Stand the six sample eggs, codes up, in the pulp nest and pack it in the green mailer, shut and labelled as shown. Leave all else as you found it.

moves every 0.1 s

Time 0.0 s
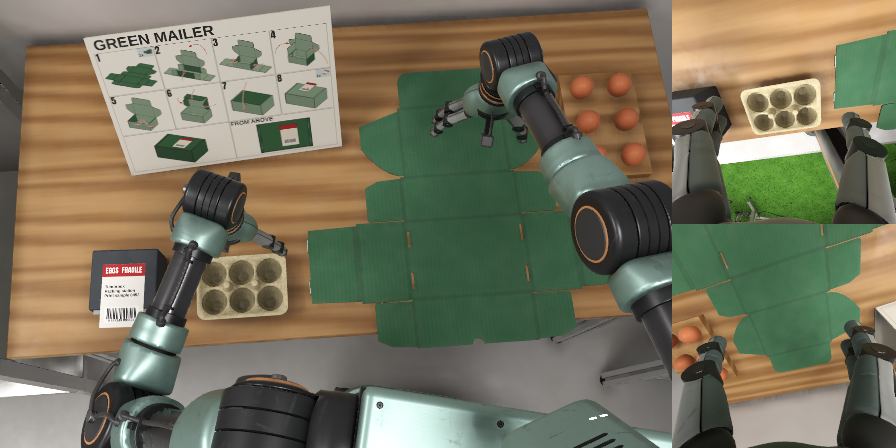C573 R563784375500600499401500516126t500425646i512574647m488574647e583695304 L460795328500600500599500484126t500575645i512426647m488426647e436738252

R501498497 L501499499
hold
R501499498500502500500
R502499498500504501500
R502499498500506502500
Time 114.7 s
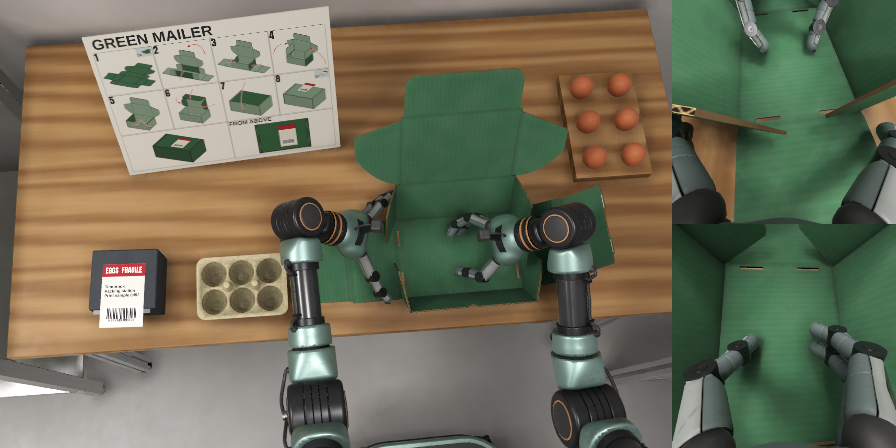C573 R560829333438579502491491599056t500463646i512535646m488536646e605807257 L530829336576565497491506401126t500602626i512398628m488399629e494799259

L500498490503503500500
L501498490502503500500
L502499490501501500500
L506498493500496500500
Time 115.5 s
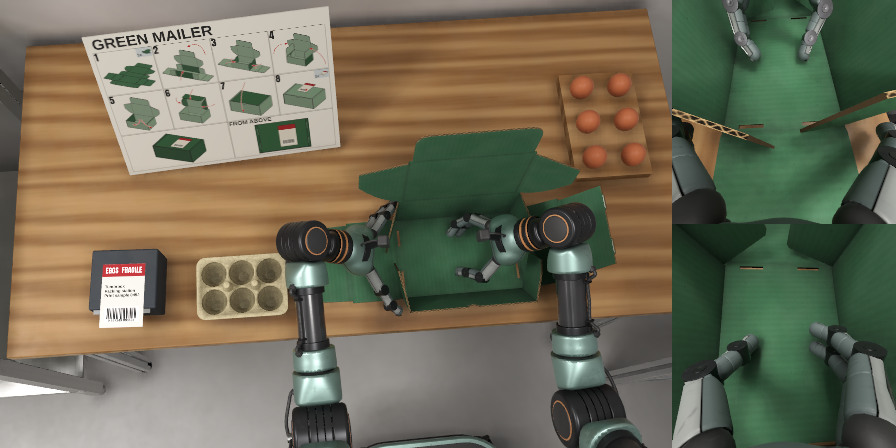C573 R560829333438579502491491599056t500463645i512535646m488536646e605808257 L532828331576565506501507400126t500601627i512396627m488400630e496806250

Rt500501501 L506499502499498501500t500488510m500513508
Lt500489509m500512508
L506500500499500500500t500502498m500513508
L506500501499500500500t500499501i500501501m500503502
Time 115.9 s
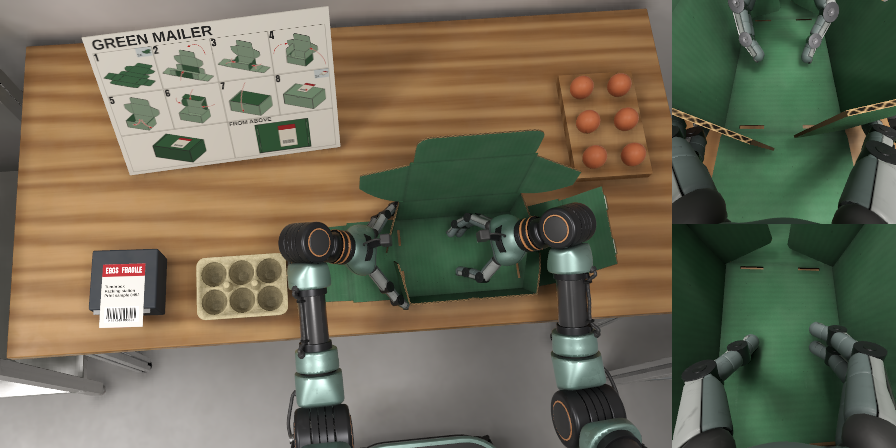C573 R560829333438579502491490599055t500463645i512535646m488536646e605807257 L533827331575566507504506400126t500592635i512400630m488412638e496806250

L506500501499500500500t500494503i500505503m500503501
L506500500t500486508i500508505m500506502
Lt500483509i500510507m500509504
Lt500487507m500510504
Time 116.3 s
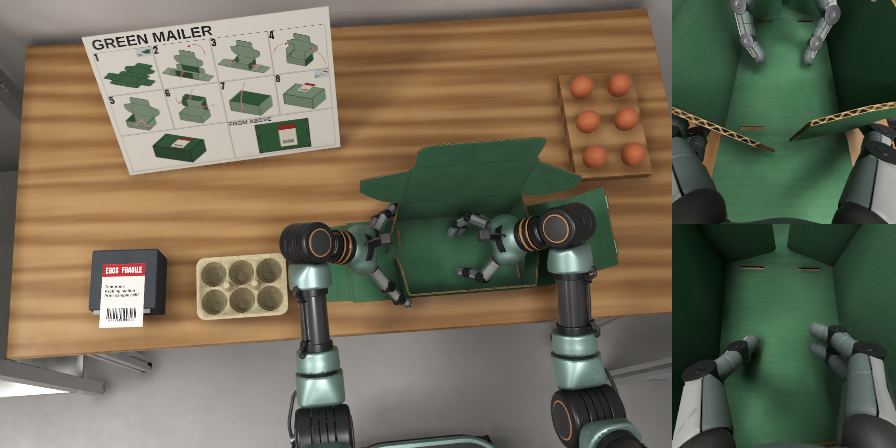C573 R560829333438579502491491599055t500463645i512535646m488536646e605807257 L533827331575565507505505400126t500589636i512404632m488414638e497806250

Li500508505m500511505
Lm500512506
Li500506504
Lt500491505m500512506
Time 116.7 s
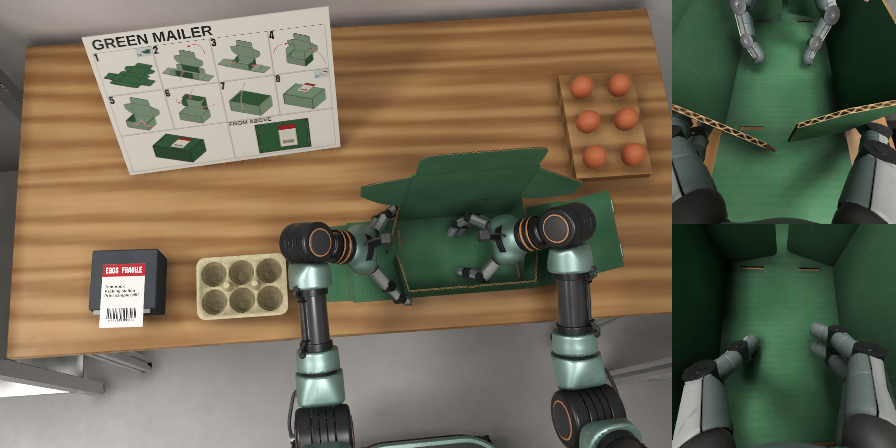C573 R560829333438579502491491599055t500463645i512535646m488536646e605807258 L533827331575565507505505400126t500586638i512407634m488415639e497806250

Rt500500501
R503512500502501499500t500500502 Lm500512506
Lm500513506
Rt500500502
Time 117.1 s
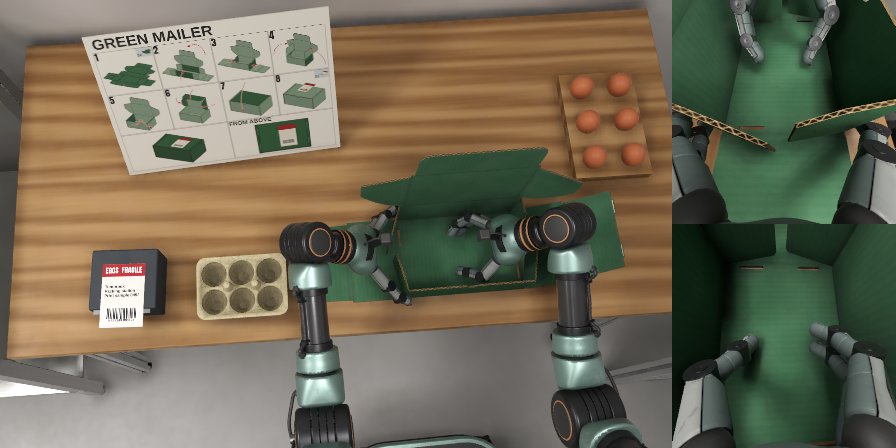C573 R560829333438579502492491599056t500463646i512535646m488536646e605807258 L533827331575565507505505400126t500585638i512407634m488415640e497806250

hold
hold
R501512500 L505501501
R500513501 L503501502 B499499499
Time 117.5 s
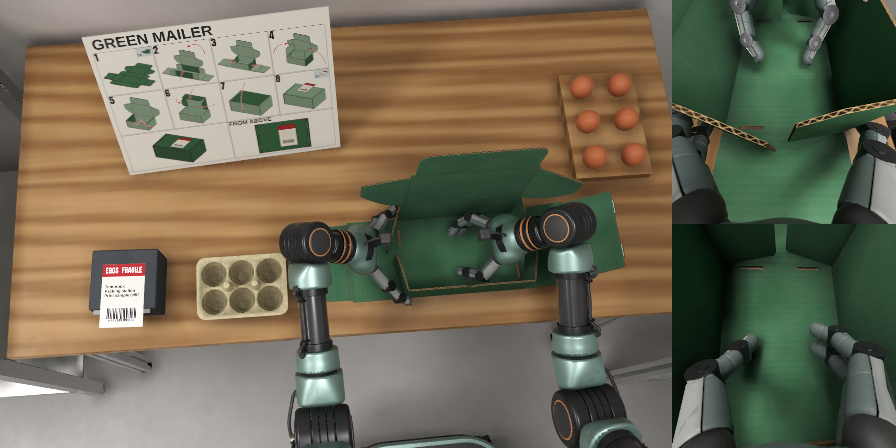C573 R560828334439579502492491599056t500463646i512535646m488536646e605807258 L533827331575565507505505400126t500586638i512407635m488416640e497806250

R497513503 L501501504m500515506 B497497499
R495513505t500500501 L498501506 B494494500
R492513507503500499500t500501500 L496501508 B492492500
R490513508 L494501509 B490491499
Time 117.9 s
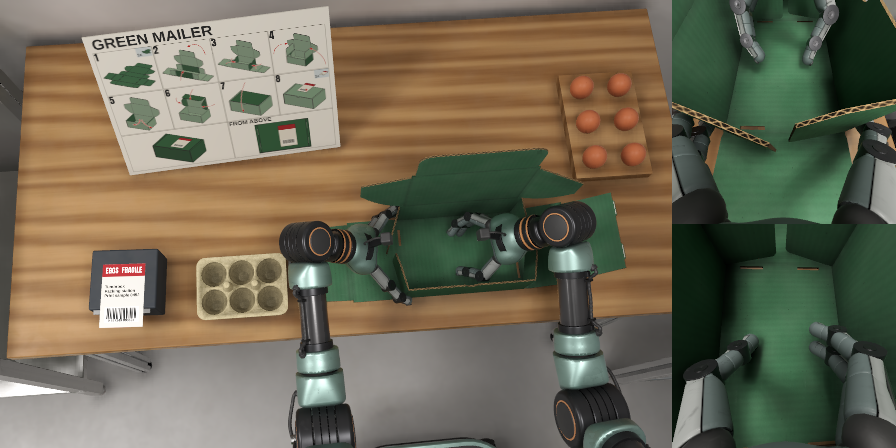C573 R560829334439579502491491599056t500463646i512535646m488536646e606806258 L533827331575565507505505400126t500586638i512408635m488416640e497805250

R489512509 L493501509 B490490499
R489512509 L492501510 B489490499
R489512509 L493502510 B489490499
R490512509m500499500 L493501509500500500500 B490490499
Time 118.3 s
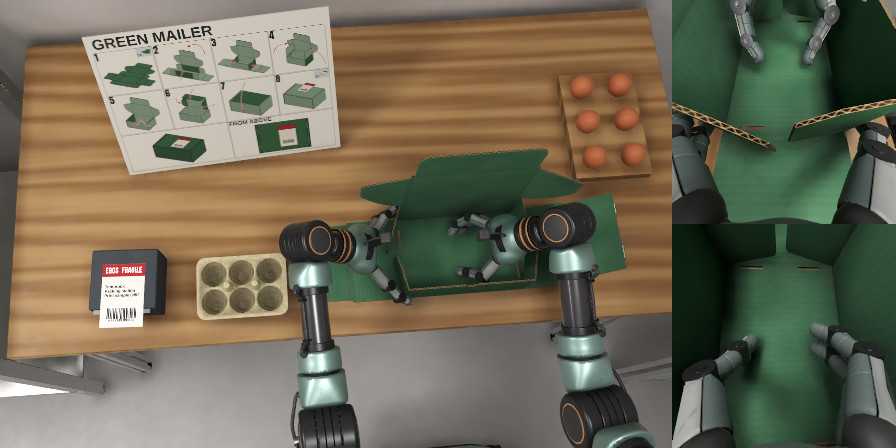C573 R560829333439579502492491599055t500463645i512535646m488537646e608802256 L533827331575565507505505400126t500585638i512408635m488416640e498802250

R491512508 L494501508i500503502m500515507 B491491499
R493512507 L496502507m500516507 B492493499
R495512505t500500501m500500501 L498501505 B494495499
R497512502 L500501503 B497497500
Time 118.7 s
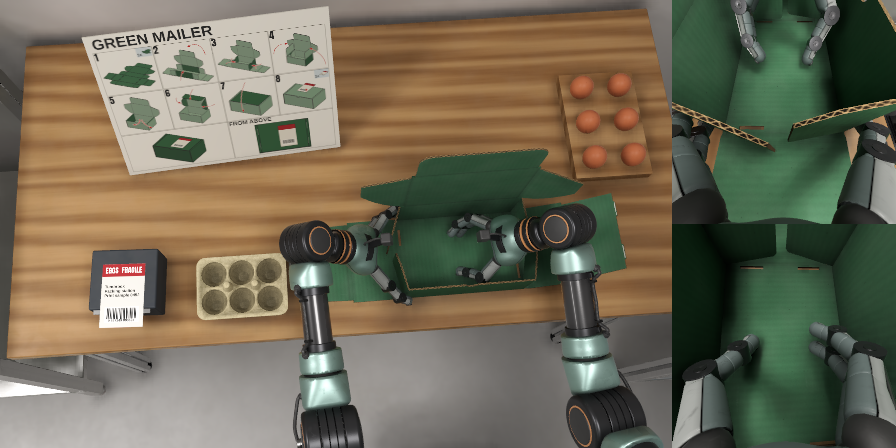C573 R560829333439579503492491599055t500463645i512535646m488536646e609800256 L533827331575565507505505400126t500585639i512407635m488416640e500799249

Lm500517507
R501512500502500499500 Lt500492504
Lm500517507
hold
Li500503502
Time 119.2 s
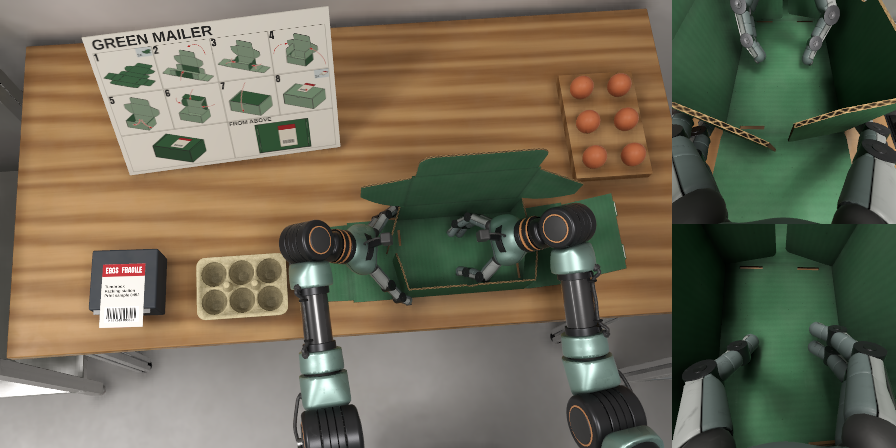C573 R560829333439579503492490599055t500463645i512535646m488535647e609800256 L533827331575565507505505400126t500585639i512407635m488416640e500799249

Rm500501500
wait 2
R501488501500500500500 L501500501500500500500m500518508
R502475501500502501500
R508458502502512503500
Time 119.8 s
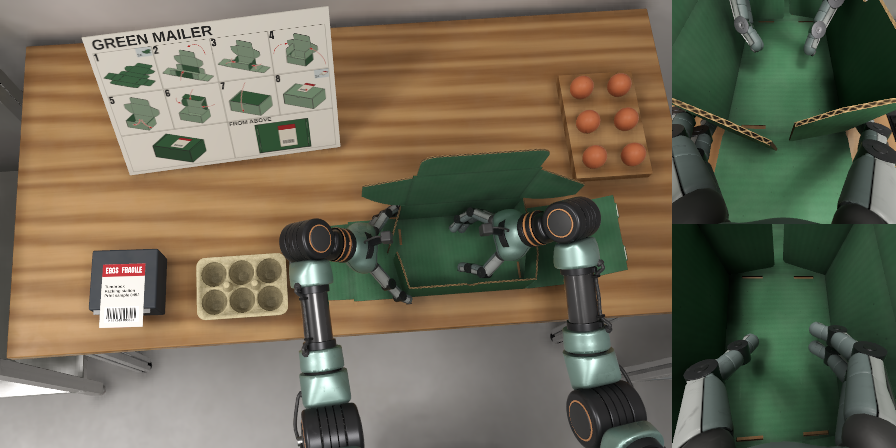C573 R561823334438579503495492599056t500463646i512535646m488536647e609799257 L533827332575565507505505400126t500586638i512409636m488418642e500799249

R517453500503524505500t500500499 Lt500488506i500503501m500518507
R524450502503530508500
R527453504502530511500
R531456506502528513500
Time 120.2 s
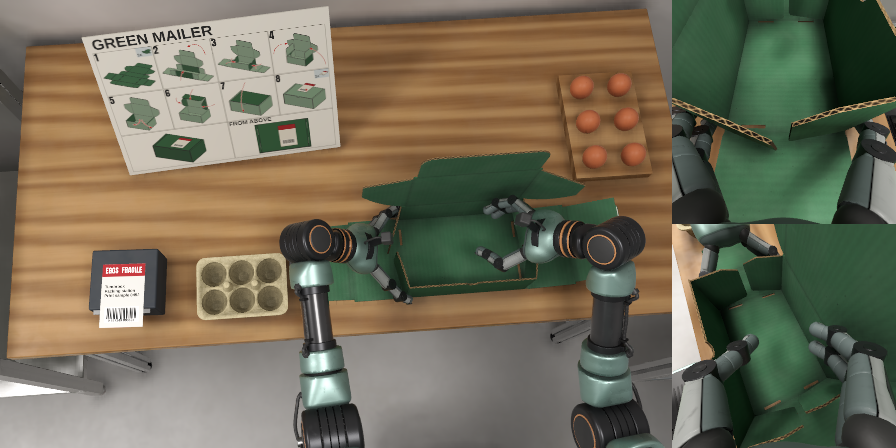C573 R569805336437572529531490594056t500463645i512535646m488536647e612804252 L533827332575565507505505400126t500585639i512411636m488418642e500799249

R535458507503528514500 Lm500520507
R537461507503526517500
R535465508503524518500t500496500i500505500m500504500
R523477517502515512500t500489500i500512500m500511500
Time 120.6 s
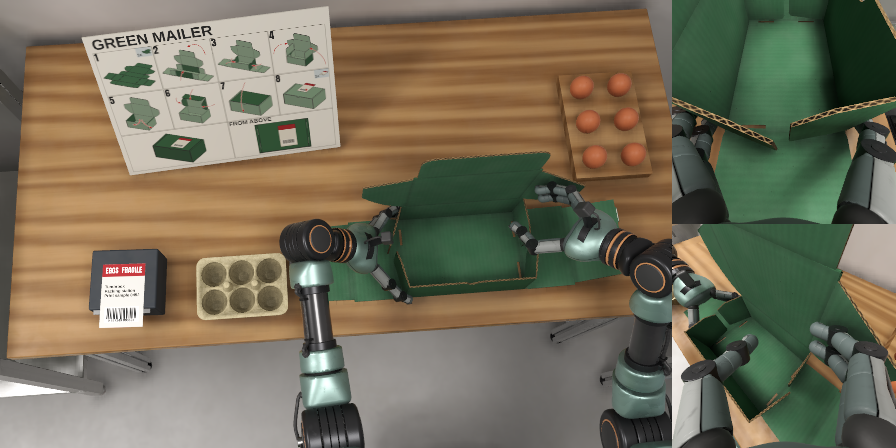C573 R584788340438556555565498576057t500462645i512536646m488537647e625808249 L533827332575565507505505400126t500585639i512411636m488418642e500799249

R507490527501506505500i500511500
R498499533i500509500 Li500500499
R497503533i500507500
R498507531i500507500
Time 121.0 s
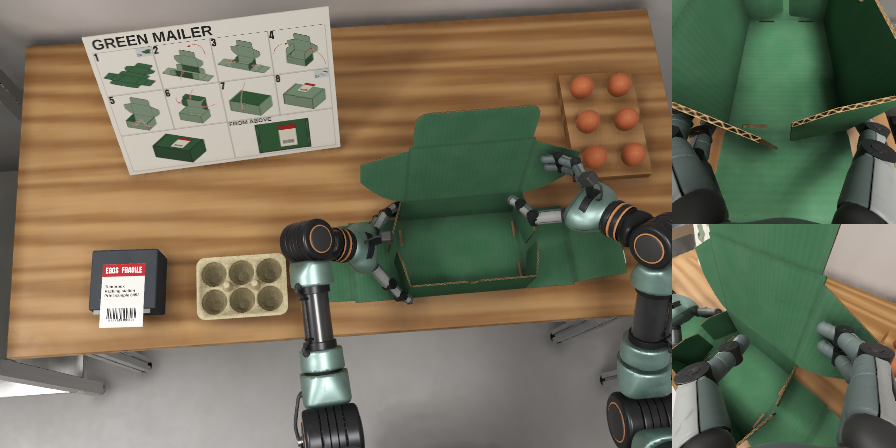C573 R585787354438553558569500572076t500452645i512544647m488546647e626804255 L534827332575565507506505400126t500586638i512409635m488417641e500799249

R498511529i500507500
R498515525i500507500
R499515519m500502500
R500502500m500503500
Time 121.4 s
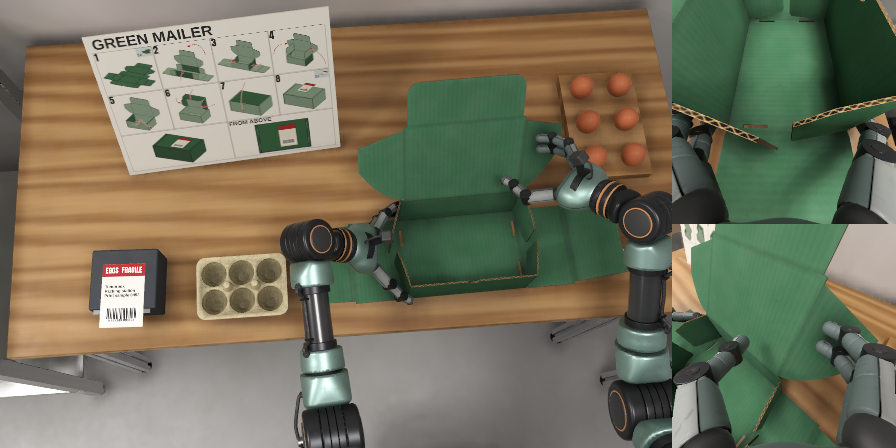C573 R584792363439553559569500572078t500452645i512551647m488545647e626800259 L534827332575565508506504400126t500587638i512409635m488418641e500799249

R504486481498500500500i500499500
R520476474489500502500i500496500m500504500
R537475477478500503500i500496500m500501500
R549477480472501504500i500498500
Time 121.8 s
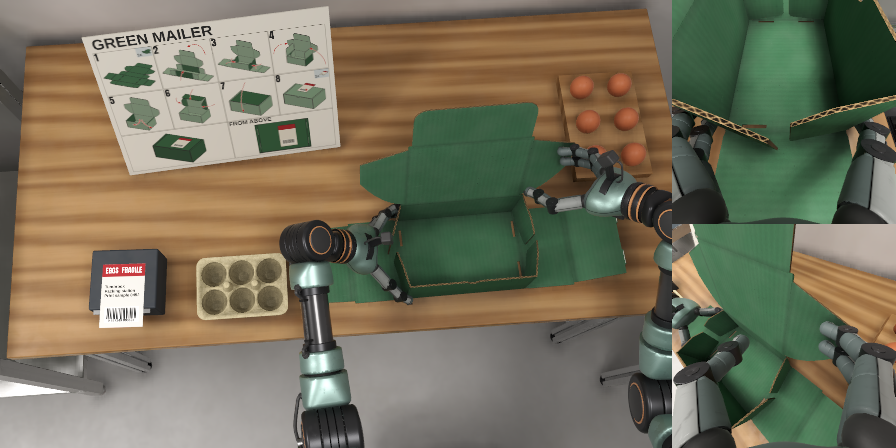C573 R594783354437562548569516570078t500452645i512547647m488548647e633797262 L533827332575565508506505400126t500586639i512411636m488418642e500799249

R550482481471502505500m500499500
R552492481470503505500 Li500507505m500518507
R552504482471504505500
R550518483472506506500
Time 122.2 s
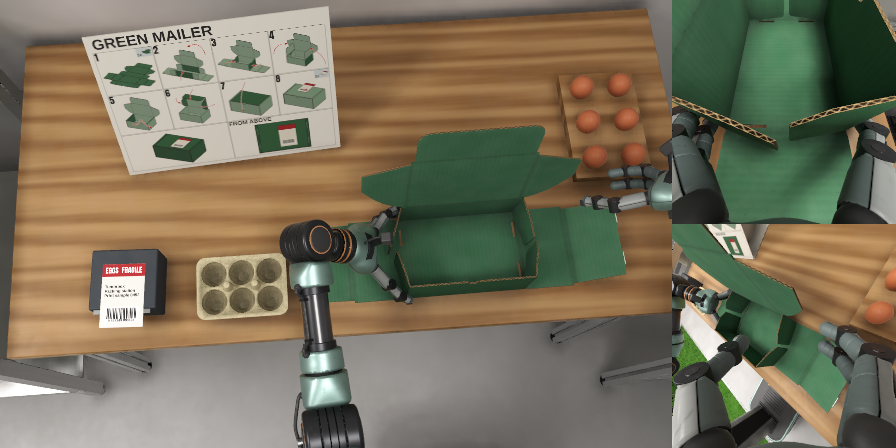C573 R616783346434571523570548553078t500452645i512547647m488547647e651787267 L533827332575565508506505400126t500586639i512414638m488419642e500799249

R545526486473506506500
R540534488473507507500
R534541489472507507500
R524548490473508508500
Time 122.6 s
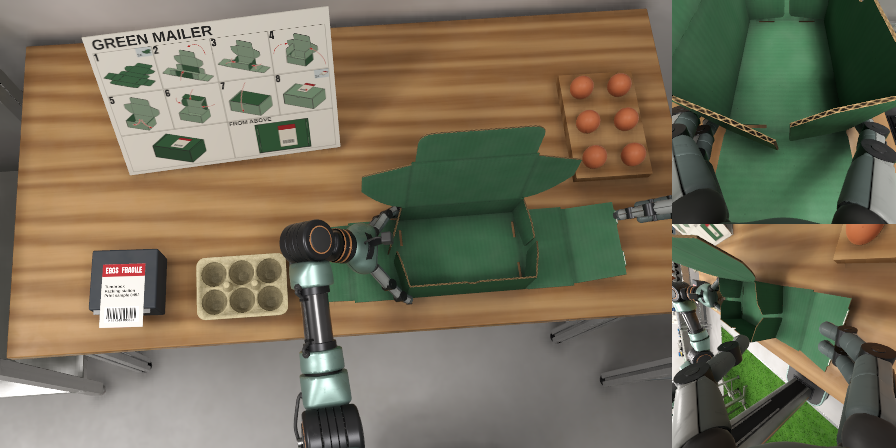C573 R630796341429570504568568526078t500452645i512547647m488547647e660783265 L533827332575565508506505400126t500586639i512414638m488419642e500799249

R514548493476508508500 Lt500489505i500505502
R505532495485505504500
Li500506503m500516506
R499499499
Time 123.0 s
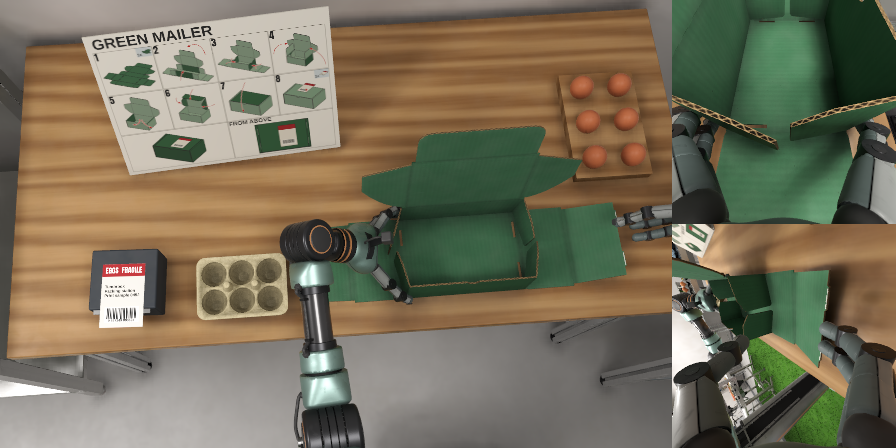C573 R634809339424564494564577505078t500452645i512547647m488547647e660783266 L533827332575565508506505400126t500586638i512415639m488420643e500799249

hold
R501501499 Lt500491505i500504503m500515506
R506510499501500493500 Lt500492504i500504502m500513505
R508520499501500486500 Lt500493504i500503502m500512505
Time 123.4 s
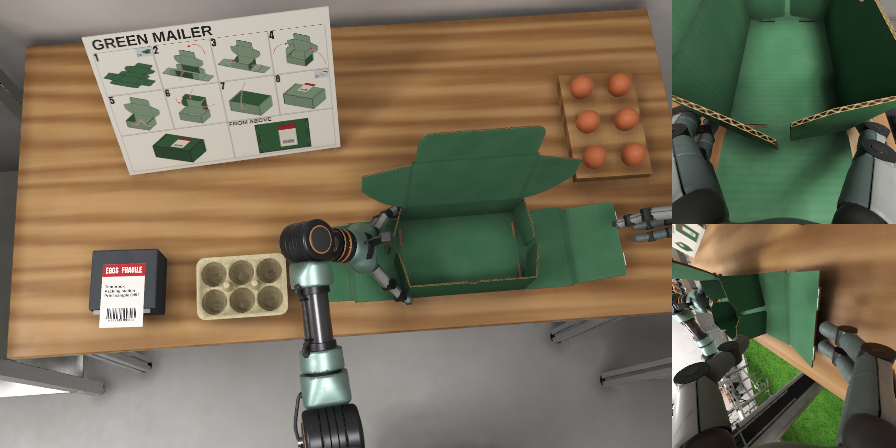C573 R635812339428569495569572505078t500452645i512547647m488547647e660783266 L533827332575565508506505400126t500586638i512415639m488420643e500799249

R497526498501500489500t500504500i500497500m500497500 L500501498m500511505
R484528497t500502500i500498500m500498500 Lm500510504
R473519497500500499500t500503500i500497500m500497500 Lt500493503m500510504
R468509497i500497500m500497500 Lt500494503m500510504
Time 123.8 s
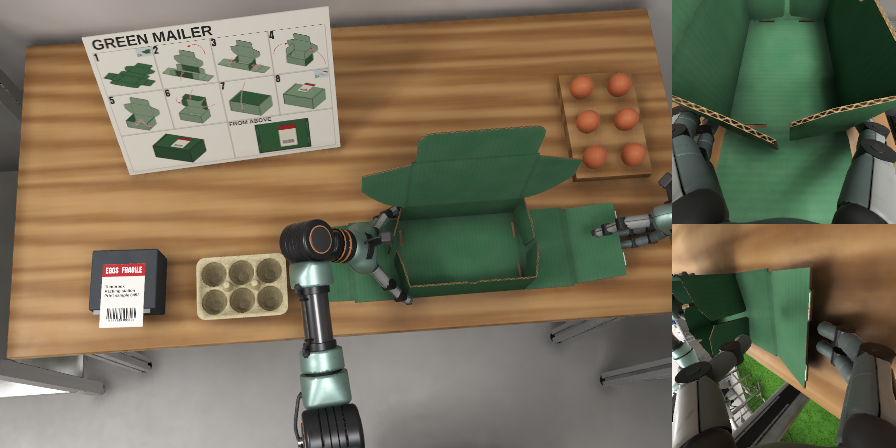C573 R628822339433574495574567505073t500455645i512544647m488545647e656788264 L533827332575565507505505400126t500586638i512414638m488419642e500799249

R471500497t500500501i500499500m500499500 Lm500509504
R476497496500500501500t500502500i500499500m500499500
R480487497500500508500t500501500
R480478497499500515500t500498500i500502500m500502500
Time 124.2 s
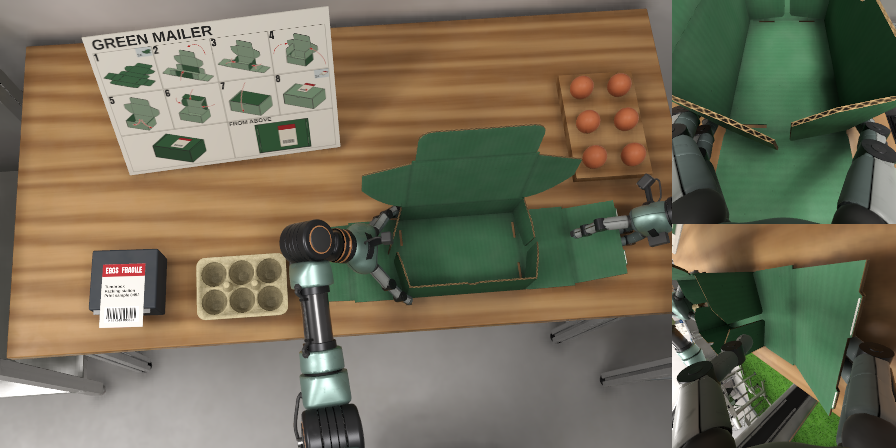C573 R618819338428569495569572505070t500456645i512543647m488544647e652792263 L533827332575565508505505400126t500587638i512414638m488419642e500799249

R482471497499500519500t500496500i500504500m500503500
R484469496499500519500
R483469496498500520500i500502500 Lm500508504
R482471495498500520500i500501500
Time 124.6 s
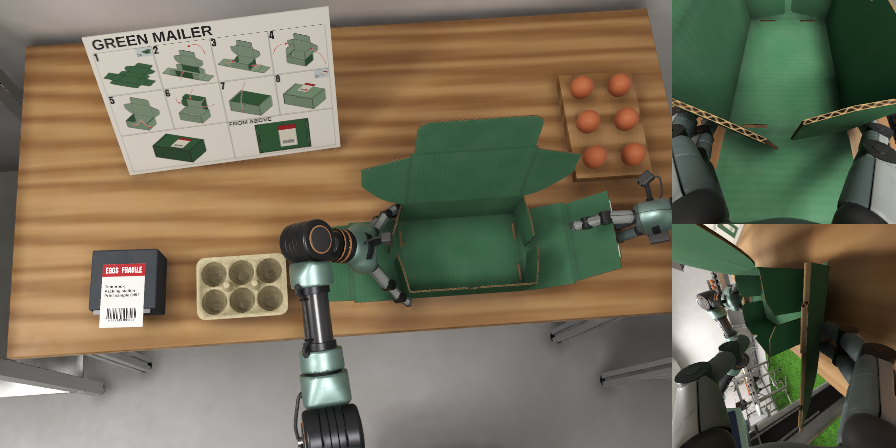C573 R612808337414550494550586504078t500452646i512548646m488547647e653791263 L533827332575565507505505400126t500589637i512412637m488418642e500799249

R479473495499500520500 Lt500492504m500508503
R476475494499500520500 Lt500492504i500506503m500508503
R475479495498500519500i500499500
R476484495498500517500
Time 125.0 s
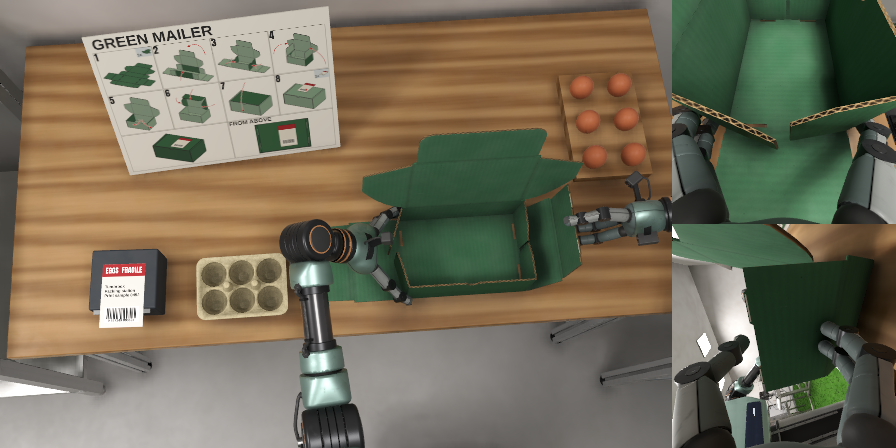C573 R603797335403525493525597502078t500452646i512548646m488547647e651794261 L533827331575565507505505400126t500586638i512415639m488419643e500799249

R484490496499500510500
R494496498500500504500
R499499499
hold
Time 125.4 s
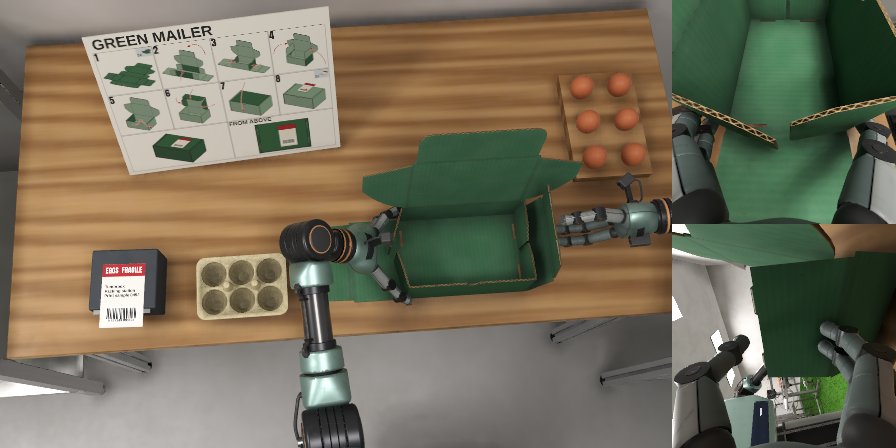C573 R599795335401516493516599501078t500452646i512547646m488547647e650796260 L533827331575565507505505400126t500586638i512415639m488419642e500799249

Ri500499500
hold
R499500499
R498500499
Ri500499501
hold
Lt500493504m500506503
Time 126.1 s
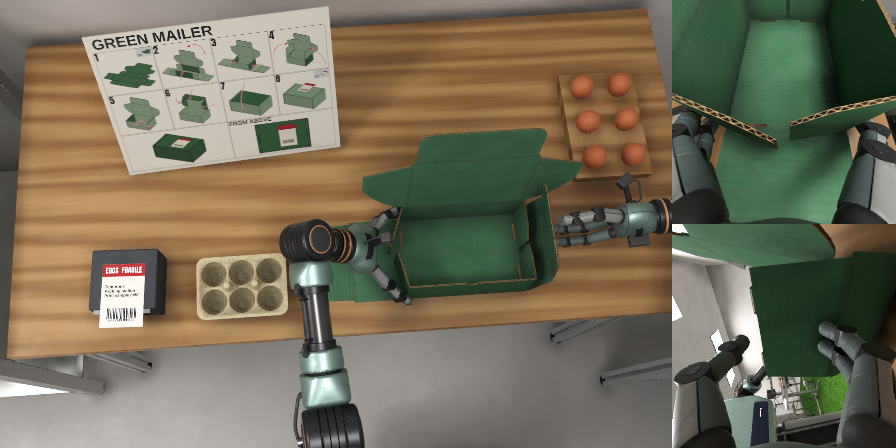C573 R598795335402516493516599501077t500452646i512546647m488547647e649796260 L533827331575565507505505400126t500586638i512415639m488419642e500799249

hold
Ri500501500 Lt500490505i500507503m500509503
Lt500488506i500509504m500511504
hold
Lt500487506
Ri500502500
Lt500488506i500508504
Ri500502499
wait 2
R490500495500501503500i500502500 Li500509505m500509504
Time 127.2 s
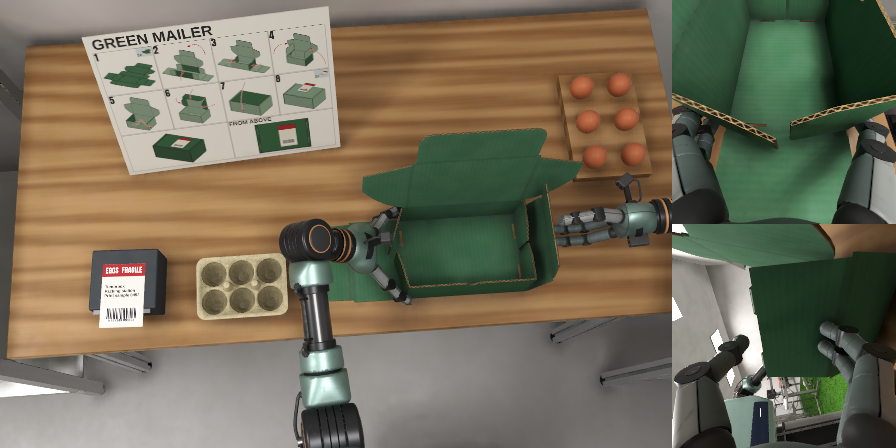C573 R598795335401515493515599501078t500452646i512547646m488547647e649796260 L533827331575565507505505400126t500586639i512416639m488419642e500799249

R482502492500502505500t500503500i500498500m500497500
R484510493500501504500t500507500i500494500m500495500
R493518496t500515499i500488500m500489500 Li500511505
R498522498500500499500t500522497i500482499m500484499
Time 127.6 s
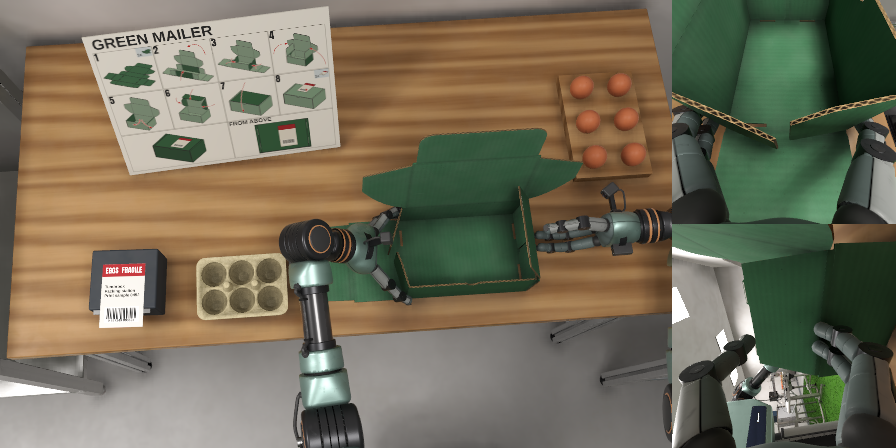C573 R593799333401511494511599501064t500459645i512541646m488540646e647800257 L533827331575565507505505400126t500586639i512416639m488419643e499799249

R499521498500500497500t500524495i500481497m500482497
R498516497503500494500t500494501i500506501m500506501
R497511496506500492500t500490503i500511503m500512503
R495505495508501488500t500486503i500514503m500517503
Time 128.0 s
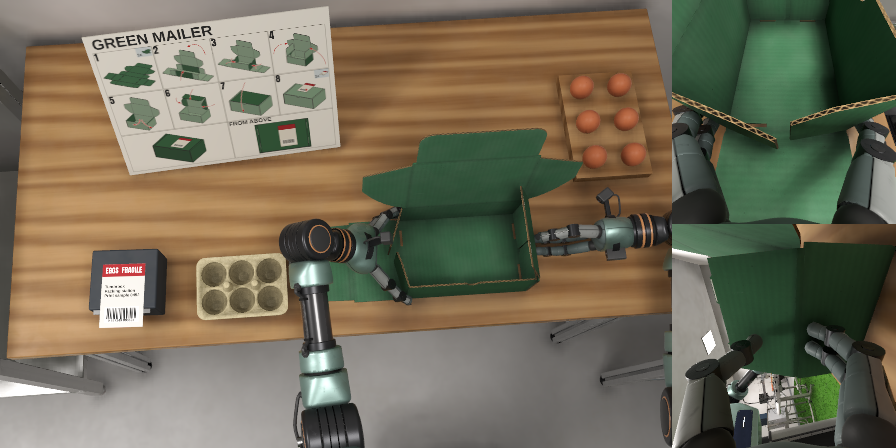C573 R593806332402520495520598506052t500465646i512535647m488534646e646801256 L533827332575565507505505400126t500586639i512416640m488419643e499799249

R494504494508501484500t500496500i500506501m500510501
R493503495509502481500t500498500m500507501
R493503495509502480500t500501500m500502500
R492505495509503480500t500505499i500496499m500495499
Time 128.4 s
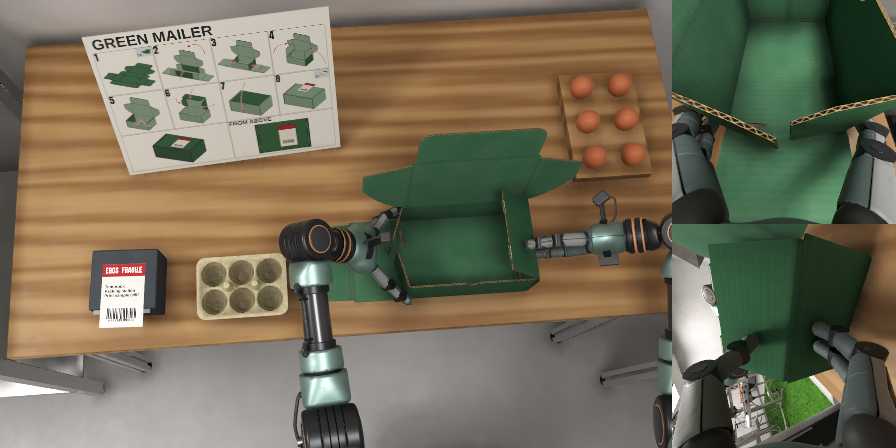C573 R590809330411546502545588517061t500462646i512539647m488542647e644804253 L533827331575565507505505400126t500586639i512416640m488419643e499799249

R493506495508504480500t500512498i500490498m500489498
R493507495508504480500t500520495i500485497m500484497
R494509496508504480500t500522495i500485497m500484497
R494510496509505481500t500495501i500503501m500502501
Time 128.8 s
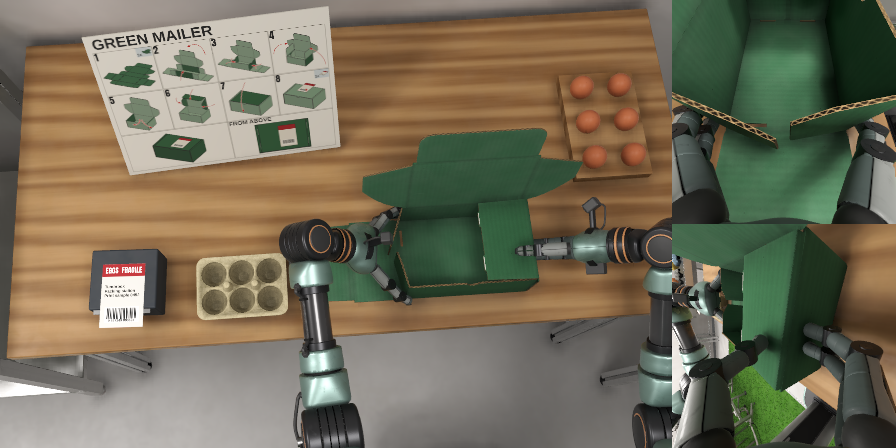C573 R588812329428568514569569523036t500475643i512528645m488528645e637807250 L533827331575565507505505400126t500586639i512416640m488419643e499799249

R493512497508505482500t500491503i500504502m500504502
R493515497508505483500t500488503i500506503m500506503
R495515498508506483500t500498501i500501501m500501501 Lt500489505i500512505
R497513498508506484500t500508499i500495499m500495499
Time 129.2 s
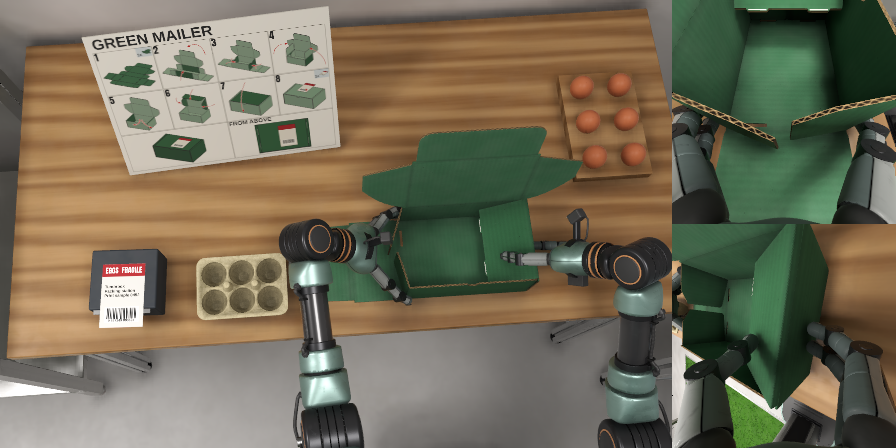C573 R586817329447580529585547523052t500463646i512533647m488533647e624811245 L533827332575565507505505400126t500587639i512416640m488419643e500799249

R499511499507505486500t500510498
R501510499506503491500
R502508499506502496500t500507499i500496499m500496499
R503506500504501499500t500507499i500496499m500496499
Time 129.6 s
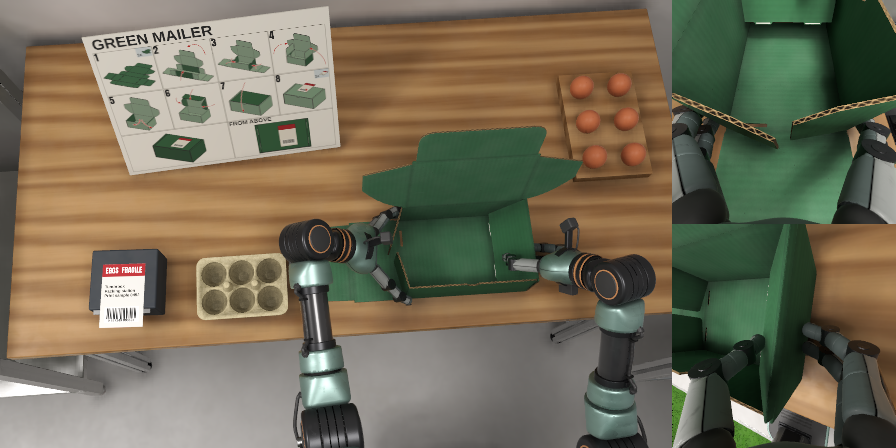C573 R587820329457583537590536523040t500471644i512528646m488528646e616813239 L533827332575565507505505400126t500587638i512417640m488419643e500799249

R503505500503500500500t500507499i500495499m500495499 Lm500508503
R503504500502499500500t500507499i500495500m500495500
R503503500502500500500t500507499i500495500m500495500
R503503500502500500500t500508499i500495500m500495500
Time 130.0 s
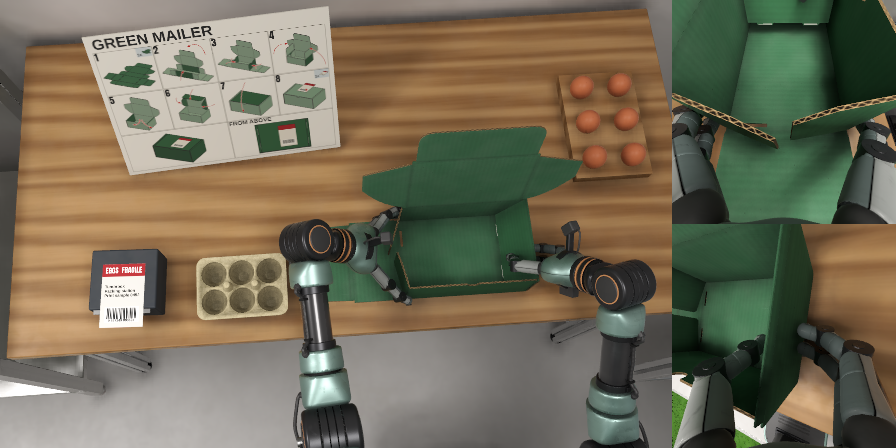C573 R588822329457581540590536524029t500476644i512523645m488522645e617814237 L533827332575565507505505400126t500587638i512417640m488420643e500799249

R504503500t500509498i500494499m500494499
R504502501500499501500t500511497i500494499m500494499
R504502501t500512497i500494499m500494499
R504501500499499502500t500514496i500494499m500494499
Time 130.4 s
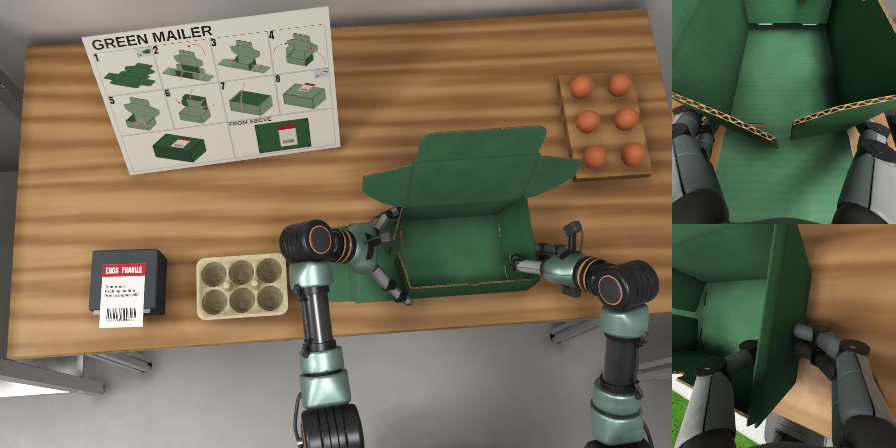C573 R589822329456580540590537525024t500477644i512518645m488518645e619814237 L533827331575565507505505400126t500587638i512417640m488420643e500799249

R503501500499498504500t500515496m500494499
R503500500t500516495i500493498m500493498
R503501499t500516494
R501504499500501498500t500517494i500493498m500493498
